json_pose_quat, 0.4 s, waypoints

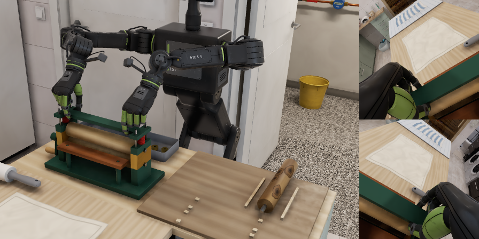R 616 -152 1056, 1 12 -99, 100 -3 0, 18, tips 16 24 124, 16 69 126, 6 45 63, -10 43 56, -22 42 51. L 622 76 1057, 0 -12 -99, -100 2 -1, 18, tips 17 -23 124, 16 -68 125, 6 -45 63, -10 -43 56, -22 -42 51. Base. Camera 1625 722 1648, -82 -39 -42, -45 90 3
{"right": {"position": [0.616, -0.152, 1.056], "rotation": [0.041, -0.715, -0.696, -0.045], "gripper": 0.018, "thumb": [0.016, 0.024, 0.124], "index": [0.016, 0.069, 0.126], "middle": [0.006, 0.045, 0.063], "ring": [-0.010, 0.043, 0.056], "little": [-0.022, 0.042, 0.051]}, "left": {"position": [0.622, 0.076, 1.057], "rotation": [0.039, 0.698, -0.714, 0.044], "gripper": 0.018, "thumb": [0.017, -0.023, 0.124], "index": [0.016, -0.068, 0.125], "middle": [0.006, -0.045, 0.063], "ring": [-0.010, -0.043, 0.056], "little": [-0.022, -0.042, 0.051]}, "base": [0.000, 0.000, 0.000]}

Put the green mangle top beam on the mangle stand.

{"right": {"position": [0.616, -0.155, 1.059], "rotation": [0.039, -0.718, -0.694, -0.044], "gripper": 0.025, "thumb": [0.016, 0.018, 0.124], "index": [0.017, 0.075, 0.126], "ring": [-0.010, 0.044, 0.055]}, "left": {"position": [0.622, 0.077, 1.079], "rotation": [0.038, 0.701, -0.711, 0.042], "gripper": 0.026, "thumb": [0.017, -0.017, 0.124], "index": [0.017, -0.074, 0.125], "ring": [-0.011, -0.043, 0.055], "little": [-0.021, -0.042, 0.051]}}
